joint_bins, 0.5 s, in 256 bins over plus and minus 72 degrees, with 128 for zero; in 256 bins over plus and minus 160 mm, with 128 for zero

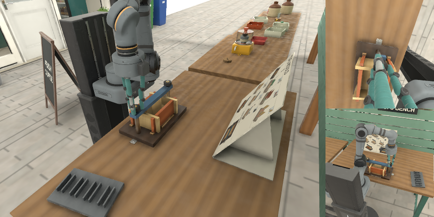R joints -9 74 1 110 -23 81 -51, 329 -222 142, 0 -1 -100, -60 -80 1, 33. Torso joints 673. Base. Camera 745 -683 546, -45 69 -56, 85 52 -4

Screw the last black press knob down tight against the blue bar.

123 133 131 125 127 129 227 45 128 128 128 128
